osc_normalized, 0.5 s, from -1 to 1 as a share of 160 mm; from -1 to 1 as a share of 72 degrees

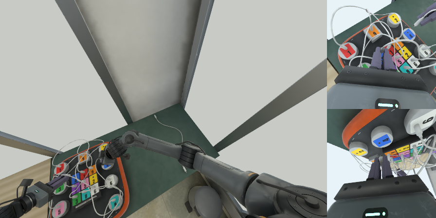R 496 216 988, 22 60 -77, -94 34 0, 10. L 494 413 994, 47 -52 -72, -74 -67 0, 10. Base. Camera 224 -33 1671, 51 -27 -82, -46 -89 0

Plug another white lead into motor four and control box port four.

[-0.003, 0.002, -0.017, 0.000, 0.000, 0.000, 0.99, 0.000, 0.001, -0.017, 0.000, 0.000, 0.000, 1.00, 0.000, 0.000, 0.000]
